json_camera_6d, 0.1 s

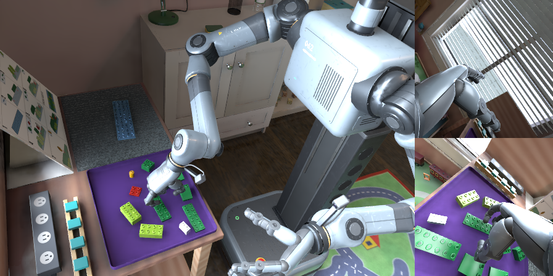R -122 181 967, 9 62 78, -94 31 -15, 26, tips 17 18 108, 27 77 109, 6 44 75, -13 40 67. L 71 196 605, -95 -28 11, 28 -71 65, 96, tips 17 13 122, 29 -106 123, 6 -107 125, -18 -107 121. Base. Camera 849, 10 -71 -70
{"right": {"position": [-0.122, 0.181, 0.967], "rotation": [0.335, 0.716, -0.612, -0.938, 0.315, -0.145], "gripper": 0.026, "thumb": [0.017, 0.018, 0.108], "index": [0.027, 0.077, 0.109], "middle": [0.006, 0.044, 0.075], "ring": [-0.013, 0.040, 0.067]}, "left": {"position": [0.071, 0.196, 0.605], "rotation": [0.106, -0.650, -0.752, 0.280, -0.707, 0.650], "gripper": 0.096, "thumb": [0.017, 0.013, 0.122], "index": [0.029, -0.106, 0.123], "middle": [0.006, -0.107, 0.125], "ring": [-0.018, -0.107, 0.121]}, "base": [0.000, 0.000, 0.000]}

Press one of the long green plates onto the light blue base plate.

{"right": {"position": [-0.134, 0.178, 0.953], "rotation": [0.333, 0.701, -0.630, -0.942, 0.229, -0.244], "gripper": 0.025, "thumb": [0.017, 0.018, 0.108], "index": [0.027, 0.076, 0.109], "middle": [0.006, 0.044, 0.075], "ring": [-0.013, 0.040, 0.066]}, "left": {"position": [0.071, 0.196, 0.605], "rotation": [0.106, -0.650, -0.752, 0.280, -0.706, 0.650], "gripper": 0.096, "thumb": [0.017, 0.013, 0.122], "index": [0.029, -0.106, 0.124], "middle": [0.006, -0.107, 0.125], "ring": [-0.018, -0.107, 0.121]}, "base": [0.000, 0.000, 0.000]}
